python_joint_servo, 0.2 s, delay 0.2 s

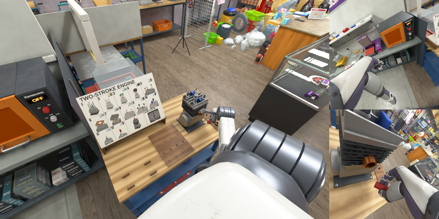R joints -5 13 55 88 10 -58 4, 312 -661 107, 2 0 -100, 54 -84 1, 14, tips 15 33 124, 24 62 125, 6 63 125, -10 43 56, -22 42 51. L joints -11 65 51 118 83 -95 15, 395 466 514, 0 -17 -98, -100 -1 0, 96, tips 15 12 123, 21 -106 124, 4 -106 125, -13 -107 122, -28 -104 102. Torso joints 913. Base. Head -44 47. Camera 107 -55 824, 49 -48 -73, -70 -72 0
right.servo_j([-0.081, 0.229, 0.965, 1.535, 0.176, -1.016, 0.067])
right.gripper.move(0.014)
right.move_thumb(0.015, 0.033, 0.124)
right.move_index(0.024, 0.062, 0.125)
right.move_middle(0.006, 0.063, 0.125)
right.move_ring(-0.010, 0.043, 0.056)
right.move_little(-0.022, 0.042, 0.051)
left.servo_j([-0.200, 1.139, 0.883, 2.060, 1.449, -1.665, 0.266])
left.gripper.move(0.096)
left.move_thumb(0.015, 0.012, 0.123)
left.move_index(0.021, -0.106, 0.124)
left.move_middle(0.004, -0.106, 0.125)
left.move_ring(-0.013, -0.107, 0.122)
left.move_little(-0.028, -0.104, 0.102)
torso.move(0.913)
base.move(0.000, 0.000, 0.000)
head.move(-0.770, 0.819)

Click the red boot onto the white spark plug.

right.servo_j([-0.062, 0.283, 0.745, 1.842, -0.208, -1.377, 0.061])
right.gripper.move(0.000)
right.move_thumb(0.016, 0.047, 0.120)
right.move_index(0.023, 0.055, 0.123)
right.move_middle(0.006, 0.055, 0.122)
right.move_ring(-0.010, 0.044, 0.055)
right.move_little(-0.021, 0.041, 0.051)
left.servo_j([-0.200, 1.139, 0.882, 2.059, 1.450, -1.664, 0.266])
